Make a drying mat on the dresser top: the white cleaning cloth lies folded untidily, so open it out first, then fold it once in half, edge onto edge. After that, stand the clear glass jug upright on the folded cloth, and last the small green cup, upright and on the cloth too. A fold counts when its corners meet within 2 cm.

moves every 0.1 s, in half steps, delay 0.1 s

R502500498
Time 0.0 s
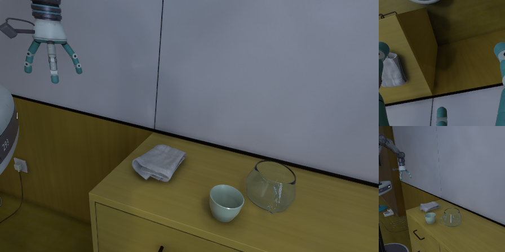C524 R418541394500600499452501587120t500431623i559534623m441534623e417449348

R502504498
R500512498e500514502
R500526498e500528500
R500538498e500540502
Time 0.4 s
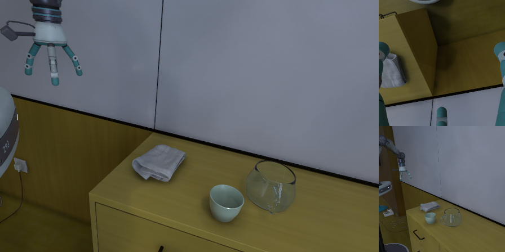C524 R418544394500600499452501587120t500431623i559534623m441534623e417450348

R502546498e499544506
R502550498e501544506
R502544498e499542504
R500540498e500542502
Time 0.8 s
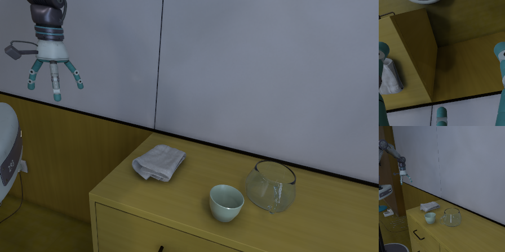C524 R418554394500600499452501587120t500431623i559534623m441534623e417459349

R500538498e500542500
R500540498e500542500
R502540498e500542502
R502540498e500542502
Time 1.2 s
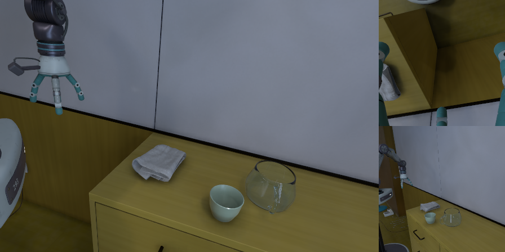C524 R418563394500600499452501587120t500431623i559534623m441534623e417468349

R502540498e500542502
R500540498e500542502
R500538498e500542500
R500540498e500542500
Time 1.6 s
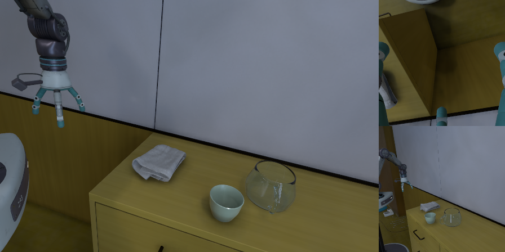C524 R418572393500600499452501587120t500431623i559534623m441534623e417477349

R502536498e500542500
R502528498e499538496
R500514498e499522496
hold
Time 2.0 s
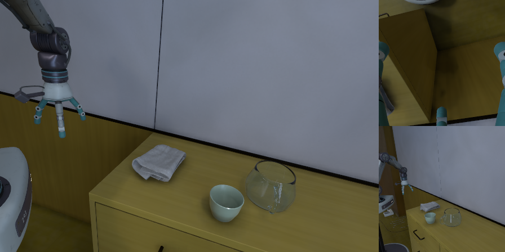C524 R418579393500600499452501587120t500431623i559534623m441534623e417485348

hold
hold
hold
R523500491502504500500t500506500i494497500m506497500
R547500482504510501500t500512500i490494500m510494500
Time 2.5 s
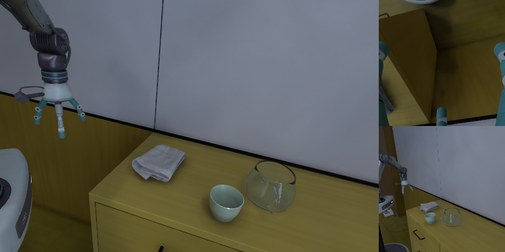C524 R418579393500600499452501587120t500431623i559534623m441534623e417486348

R572502471508516500500i490494500m510494500
R590502465509522498500t500509499i491495499m509495499
R599502460509526498500t500506500i491495500m509495500
R603502459509526496500t500506500i490495500m509495500
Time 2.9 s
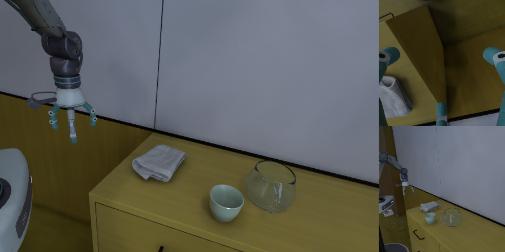C524 R431579388501600504462497592099t500444623i548528623m452528623e423484343

R606500458509526496500t500506500i490494500m510494500
R606500456510528494500t500506500i490494500m510494500
R606502456510528494500t500507500i490494500m510494500
R608502456508526493500t500508500i490494500m510494500
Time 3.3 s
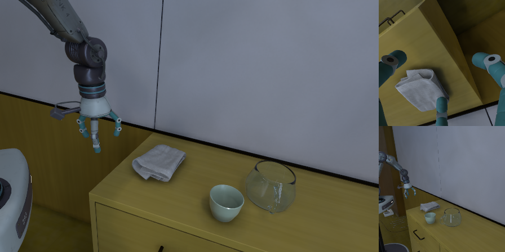C524 R452579380506599510481491598077t500451623i537522623m462522623e429483337

R608502454506524491500t500508500i490494500m510494500
R608502454506522491500t500508500i495497500m505497500
R608506454506520489500t500511500i496497500m505497500
R608512454505518489500t500512500
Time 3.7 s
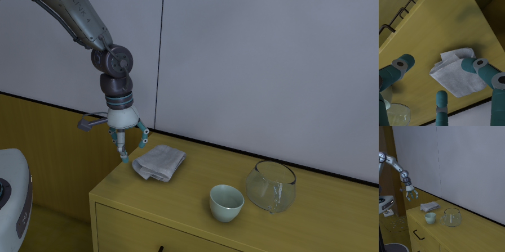C524 R477580370514598513500487599054t500461623i527515623m473516623e440484334

R607516452505516489500t500509498i487492496m513492496
R606518454505516487500t500504500i499499500m501500500
R606518454503514486500t500501500
R604518455503510486500t500500501
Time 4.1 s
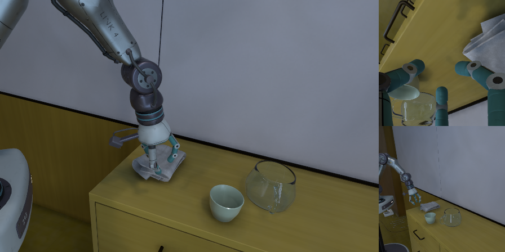C524 R496583363523596514510484598036t500471622i519511622m481511622e448488334

R600518457501508486500
R593516459501508488500
R573514465500506490500
R551510474500502492500
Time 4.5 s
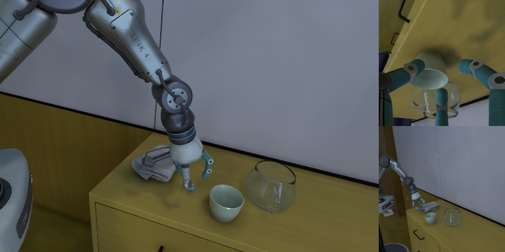C524 R517587355532594513515482597043t500471623i524514623m476514623e460494332

R528504486
hold
hold
hold
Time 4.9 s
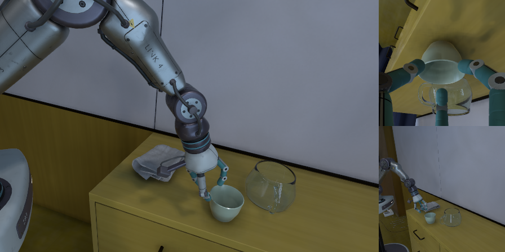C524 R524588352535593512515482597043t500471623i524514623m476514623e463497331

hold
hold
R501498496
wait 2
R498500498
hold
R500502498
R504514501
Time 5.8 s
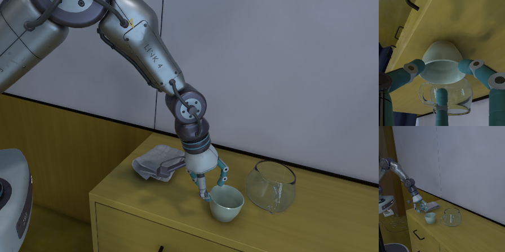C524 R524588352535593512515482597043t500471623i524514623m476514623e463497331

R508526502
R512532503
R512536503
R512536503
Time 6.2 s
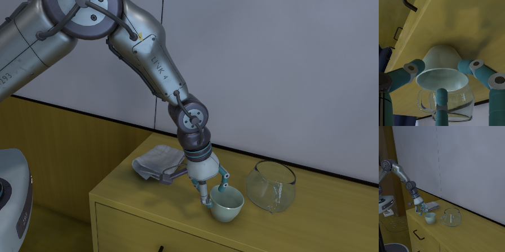C524 R526595352535593512515482597043t500471623i524514623m476514623e468501332

R512534503
R512532503
R510528502
R504516501
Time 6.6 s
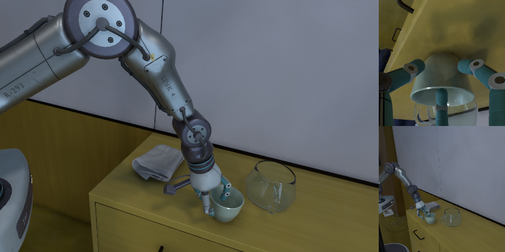C524 R529603353535593512515482597043t500471623i524514623m476514623e472507334

hold
hold
Rt500505500i495497500m505497500
hold
Rt500505500
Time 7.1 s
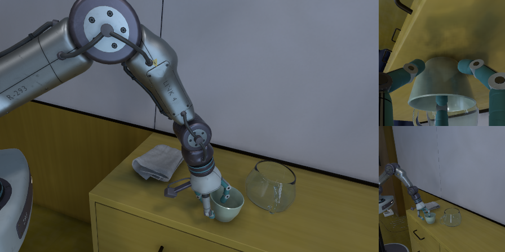C524 R529603354535593512515482597042t500472623i524514623m476514623e472507334

Rt500505500i495497500m505497500
Rt500505500i495497500m505497500
Rt500505500i495497500m505497500
Rt500505500i495497500m505497500
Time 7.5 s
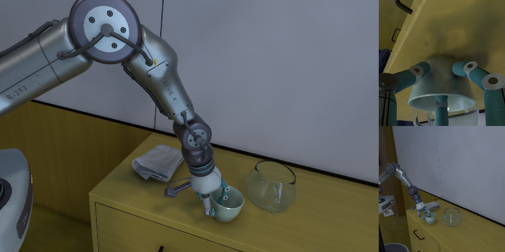C524 R529603354535593512515482597029t500479623i518510623m482510623e472507334

Rt500505500i495497500m505497500
Rt500505500i495497500m505497500
Rt500505500i495497500m505497500
Rt500505500i494497500m505497500
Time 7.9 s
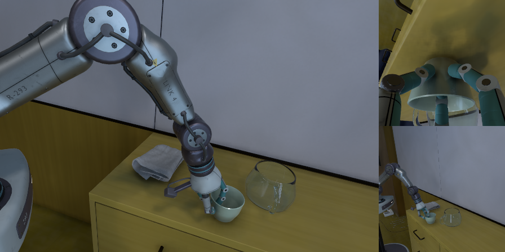C524 R529603354535593512515482597015t500485623i512507624m488507624e472507334

Rt500505500i494497499m505497499
Rt500505500i494496499m505497499
Rt500506500i494496499m505497500
Rt500503498i495497497m504497497
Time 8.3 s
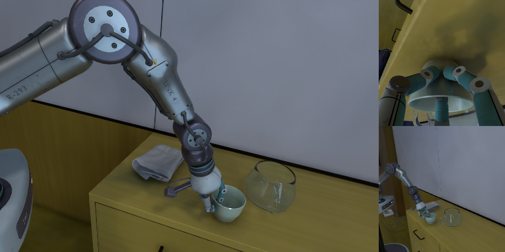C524 R529603354535593512515482597005t500490624i507504624m492505624e472507334

Rt500506496i491495494m511494493
Rt500507495i490495493m513493491
Rt500506496i491495494
Rt500505497
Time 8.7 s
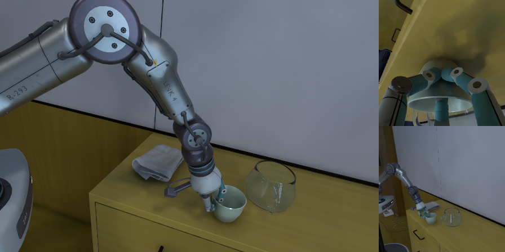C524 R529603354535593512515482597002t500493622i505503623m492504624e472507334

Ri491496495
Ri491496495
Ri491496495
Ri491496495
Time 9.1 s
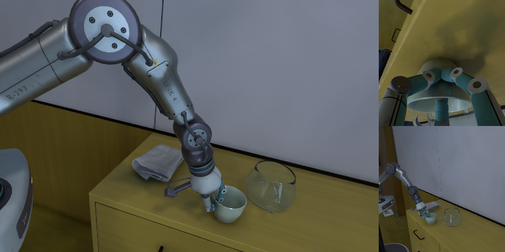C524 R529603354535593512515482597002t500493622i505503623m492504624e472507334

Ri491497495
Ri491497495m513493492
Ri491497495
Ri491497495
Ri491497495m513492491
Ri491497495
Ri491498495
Rt499504498i491498495
Rt499504498i491498495
Rt499504498i491498495
Rt499504498i491498495
Rt499504498i491498495
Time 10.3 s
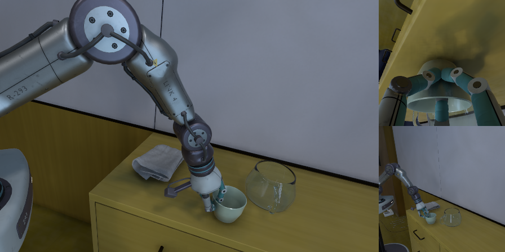C524 R529603354535593512515482597002t500492622i505503623m492504623e472507334

Rt499504498i491498495
Rt499504498i491498495m514492490
R498496498t499504498i491499495
R498478498t499504498i491499495
R498456500t499504498i491499495
R495438511500498498500i491499496
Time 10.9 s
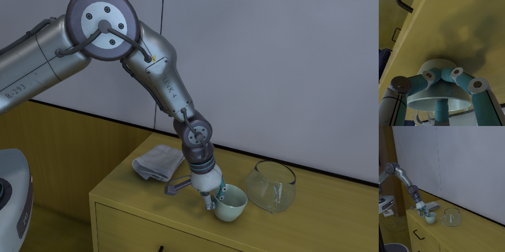C524 R529600354535593512515482597002t500492622i506503623m492504623e472506334

R490434525500494498500t499504498i490499495
R483454549500488500500t499505497i489498494m516491489
R476480571500482500500t499506497i487497493m517490487
R476494581500480500500t499507496i487497492
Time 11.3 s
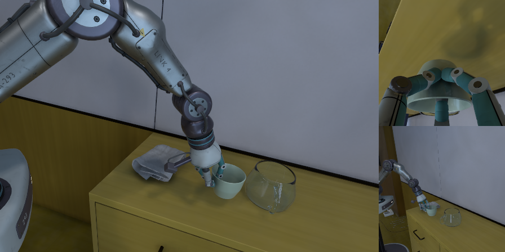C524 R526589364534593515507481598002t500493622i505503622m493504623e465500336

R474500582500480500500t499507497i487497493m517490488
R473498584502480498500t499506497i487497493
R471498584502480498500t499506497i487497493
R472498582500480500500t499506497i487498493
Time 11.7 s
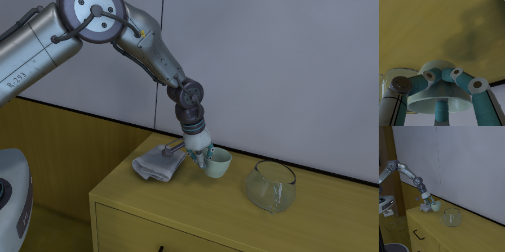C524 R521589380532593520494481598001t500493622i505503622m493504623e464502343

R474496582500480500500t499506497i487498493
R472496582502482498500t499506497i487498493
R472496582502482498500t499506497i487498493
R474498582502482500500t499506497i487498493
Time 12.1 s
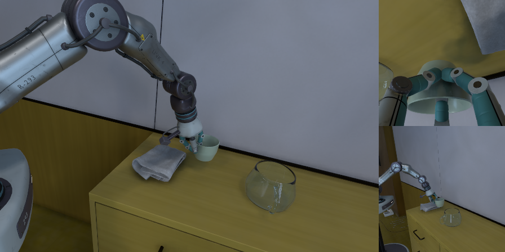C524 R516589398529593524480481596001t500493622i505503622m493504623e462506351

R474498582502484500500t499506497i487498493
R474496582502484498500t499506497i487498493
R472496582502484498500t499506497i487498493
R472496580502484500500t499506497i487499493m517490487
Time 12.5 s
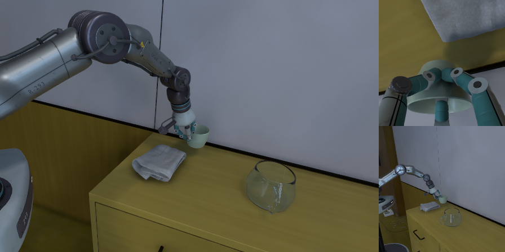C524 R511589416526593528468481593001t500493622i505503622m493504623e460512360

R475500576500486500500t499506497i487499493
R481514559502490500500t499506497i487499493
R487528540502494498500t499506497i487499493
R491532521502496498500t499505497i487499494
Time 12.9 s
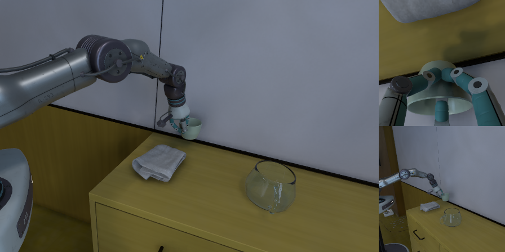C524 R506591431523593530460481590001t500493622i505503622m493504623e459524369

R497532505t499505497i487499494
R500532500t499505497i488499494
R500526498t499505497i488499494
R500514498t499505498i488500494
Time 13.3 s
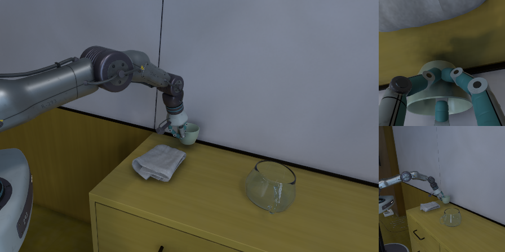C524 R505599433523592530459481589001t500493622i505503622m493504623e459529371

Rt499505498i488500494
R501498496t499505498i488500494
Rt499506497i488500494
Rt499506497i488500494
R500500498t499506497i488500494
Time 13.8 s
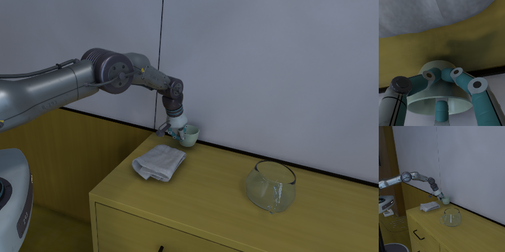C524 R505600433523592530459481589001t500493622i505503622m493504623e459530371

R500504498t499506497i488500494
R499506496t499506497i488500494
R499508496t499505497i488500494
R501506496t499505497i488500494m518490487
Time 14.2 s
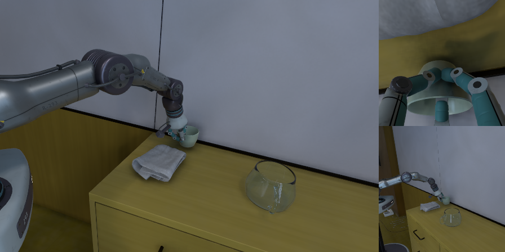C524 R505602433523592530459481589001t500493622i505503622m493504623e459531371

R501506496t499505497i488500494
R501508496t499505497i488500494
R500508498t499505498i488500494
R500506498t499505498i488500494
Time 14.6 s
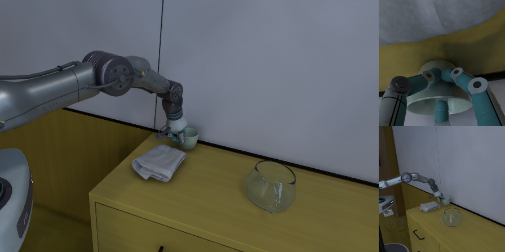C524 R506604433523592530459481589001t500493622i505503622m493504623e460532372

R501498496t499506498i488500495
R501496496t499506497i488500494
Rt499506497i488500494
Rt499506497i488500494
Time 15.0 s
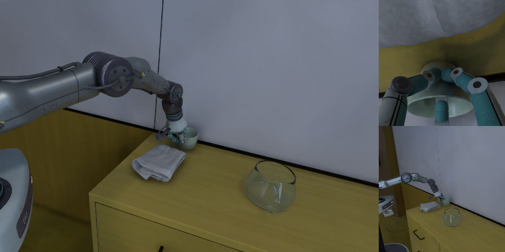C524 R506604433523592530459481589001t500493622i505503622m493504623e460532372

Rt499506497i488500494
Rt499506497i488500494
Rt499505498i491498496m514491490
R500498498t500502499i496500499m506497497
Rt500499500i501500500m499500500
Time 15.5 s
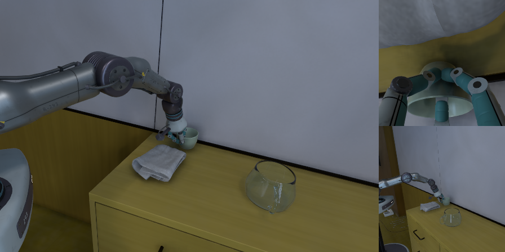C524 R506604433523592530459481589001t500493622i505503622m493504623e460532372

Rt500497500i503502500m498501500
Rt500495500i505503500m496502500
Rt500483500i516509500m487508499
Rt500479500i520512500m478513498
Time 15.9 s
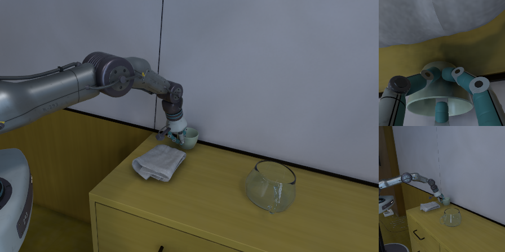C524 R506604433523592531459481589009t500489622i508505623m489506623e460532372

Rt500482500
Ri511506500m490506500
Rm498501501
hold
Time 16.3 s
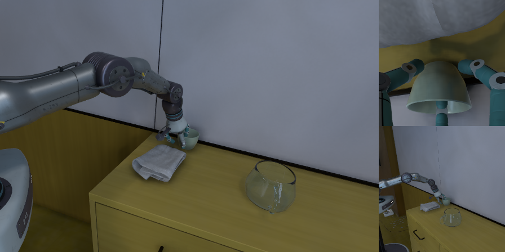C524 R506604433523592531459481589049t500470623i525515623m471517622e460532372

hold
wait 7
R499496496
hold
hold
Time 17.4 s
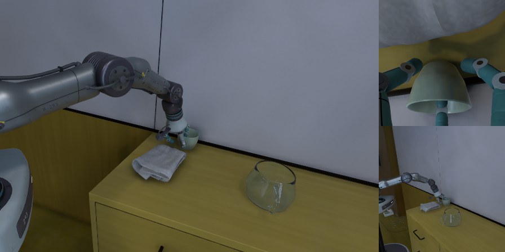C524 R505604433523592531459481589050t500468623i527516623m472516623e460532372

hold
R496482491
R491462484
R488448479
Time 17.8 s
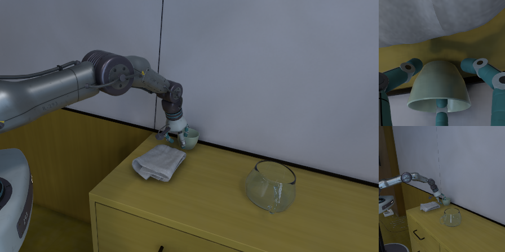C524 R505601432523592531459481589050t500468623i527516623m472516623e459527370

R486444479
R488450481
R491460484
R494476489
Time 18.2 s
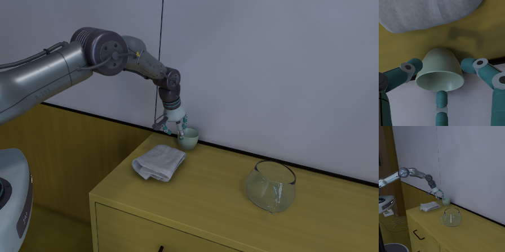C524 R502592429523592531459481589050t500468623i527516623m472516623e457519368

hold
hold
hold
R500498492499506504500t500499500i501501500m499500500
R497496485501514506500
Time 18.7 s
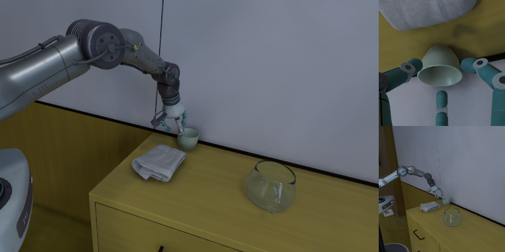C524 R502589428523592531459481589050t500468623i527516623m472516623e456517367

R495496478500522510500
R493496474499528514500
R492494472499530514500
R492494472499532514500
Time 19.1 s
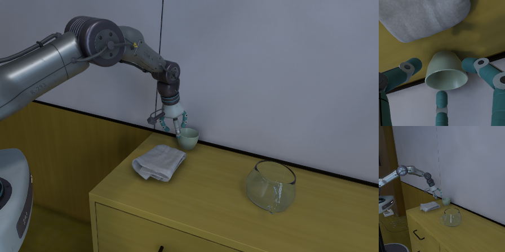C524 R501588424521594527474479594052t500468623i528516623m472516623e456515365

R492494470497532514500
R492494472497532514500
R490496471497534514500
R490496469497534514500
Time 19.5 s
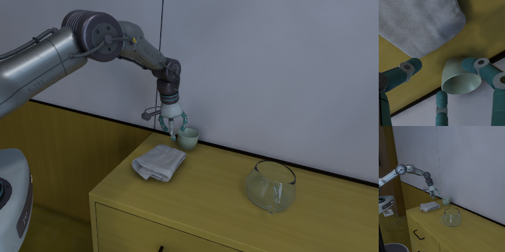C524 R498587418516597520503479598052t500468623i528516623m472516623e456512363

R492494470497532512500
R492496472497532512500
R492498472495534511500
R494498472497534512500
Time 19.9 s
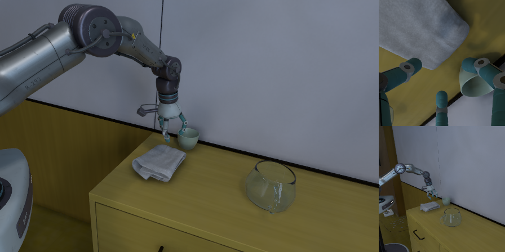C524 R496587412512598515526482595052t500468623i528516623m472516623e455510362

R493500474498534510500
R492502474498534508500
R491504475498534508500
R491504475498534508500
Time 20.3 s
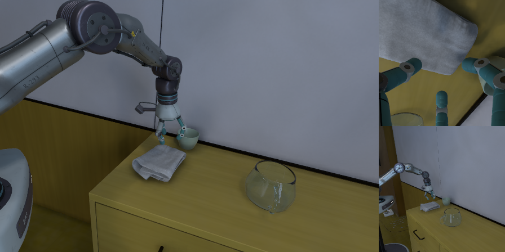C524 R494587406508599510554487583052t500468623i528516623m472516623e455508360

R493504476498534508500
R493506476499534506500
R493508476499536506500
R493506478499536506500
